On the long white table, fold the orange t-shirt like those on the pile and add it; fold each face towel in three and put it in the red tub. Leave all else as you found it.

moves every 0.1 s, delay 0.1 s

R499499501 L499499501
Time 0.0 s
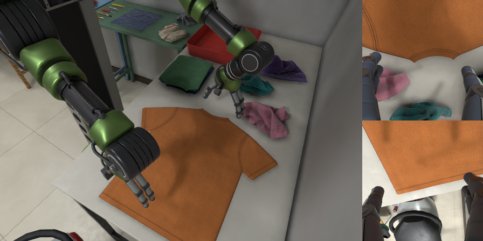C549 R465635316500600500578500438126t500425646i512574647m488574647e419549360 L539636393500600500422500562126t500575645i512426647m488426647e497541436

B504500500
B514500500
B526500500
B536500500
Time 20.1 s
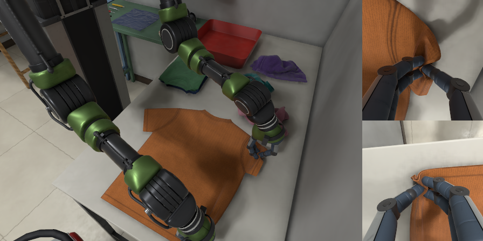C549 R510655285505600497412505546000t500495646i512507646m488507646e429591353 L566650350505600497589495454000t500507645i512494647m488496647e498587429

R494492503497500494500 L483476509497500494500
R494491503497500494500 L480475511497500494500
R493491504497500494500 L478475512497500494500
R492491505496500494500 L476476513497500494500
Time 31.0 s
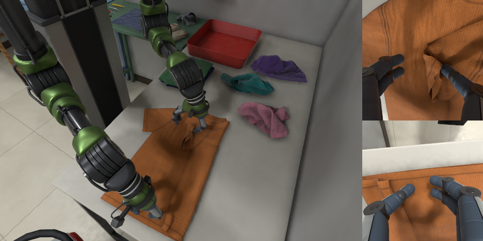C549 R476652303500600500411501546024t500479645i512520647m488520646e404595377 L506653383477597512585526455060t500539646i512462647m488462646e474595465

L484501511
L484500510
L484500510
L484499510
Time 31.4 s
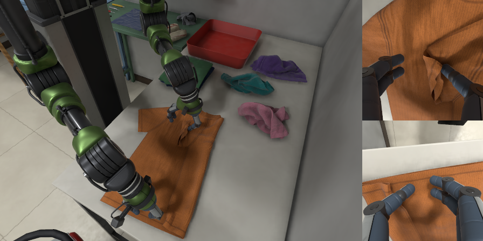C549 R476652303500600500411501546024t500479645i512520647m488520646e404595377 L501653386477597512585525455060t500539646i512462647m488462646e473595469

L484500510
L485500509
L487499507
L490499506
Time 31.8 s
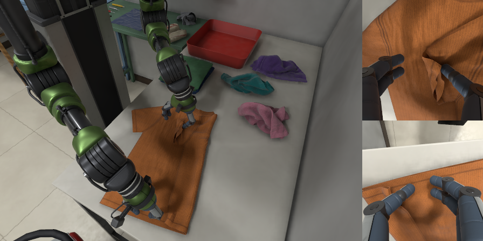C549 R476652303500600500411501546024t500479645i512520647m488520646e404595377 L496653389477597512585526455060t500539646i512462647m488462646e472594473

L492499504
L495500503
hold
hold
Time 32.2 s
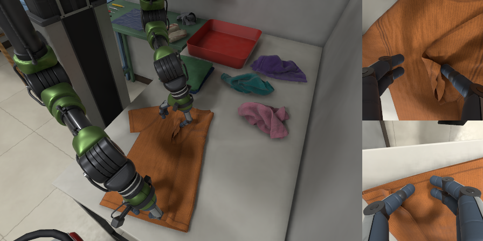C549 R476652303500600500411501546024t500479645i512520647m488520646e404595377 L494653390477597512585526455060t500539646i512462647m488462646e472594475

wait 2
L501500500
L503500498500499500500
L506500496t500500499
L508500495
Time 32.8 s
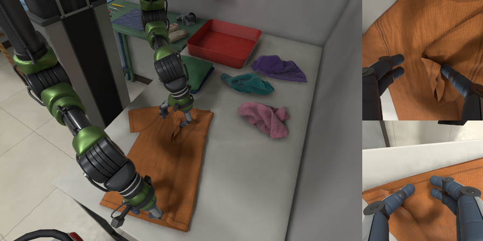C549 R476652303500600500411501546024t500479645i512520647m488520646e404595377 L494653390477597512586526455060t500539646i512462647m488462646e472594475

L511500494
L513500493t500501500
L514500492500500500500
L515500492
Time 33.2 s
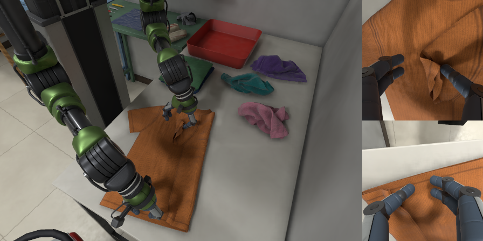C549 R476652303500600500411501546024t500479645i512520647m488520646e404595377 L498653388477597512586526455060t500539645i512462647m488462646e472595472

L515500492t500501501
L515500492
L515499491
L515500491
